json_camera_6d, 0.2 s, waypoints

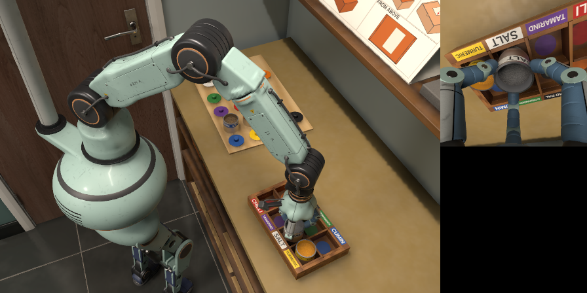R 202 215 1135, 4 66 75, 41 -70 59, 48, tips 0 -31 146, 28 16 146, -28 16 146. Base. Camera 1090, -4 -66 -75
{"arm": {"position": [0.202, 0.215, 1.135], "rotation": [-0.913, -0.282, 0.294, 0.406, -0.696, 0.592], "gripper": 0.048, "thumb": [0.000, -0.031, 0.146], "index": [0.028, 0.016, 0.146], "middle": [-0.028, 0.016, 0.146]}, "base": [0.000, 0.000, 0.000]}

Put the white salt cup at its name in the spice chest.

{"arm": {"position": [0.202, 0.226, 1.147], "rotation": [-0.913, -0.281, 0.295, 0.406, -0.696, 0.592], "gripper": 0.033, "thumb": [0.000, -0.016, 0.141], "index": [0.008, 0.004, 0.138], "middle": [-0.008, 0.005, 0.137]}, "base": [0.000, 0.000, 0.000]}
